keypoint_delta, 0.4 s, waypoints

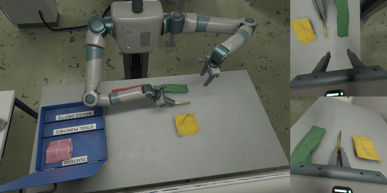R 241 1130 527, 74 67 1, 11 -11 -99, 11. L 422 974 627, 0 100 0, -13 0 99, 70. Base. Camera 2045, 3 89 45, 100 -4 0

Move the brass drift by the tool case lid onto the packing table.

R357481480498500427481502450 L500500500500500500500500500 B500500500
